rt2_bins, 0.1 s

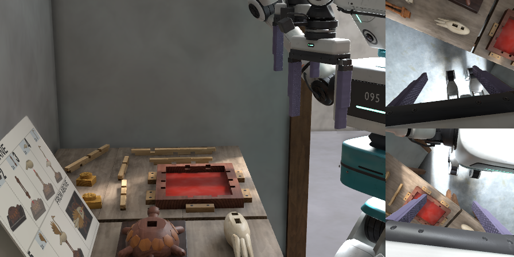R 259 -160 1107, 0 0 -100, 0 100 0, 128. L 429 99 1052, 0 0 -100, 0 -100 0, 128. Base. Camera 1336 1043 1342, -52 -82 -24, -84 54 -1

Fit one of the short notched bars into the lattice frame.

0 128 128 128 128 128 128 0 128 128 128 128 128 128 0 150 128 134
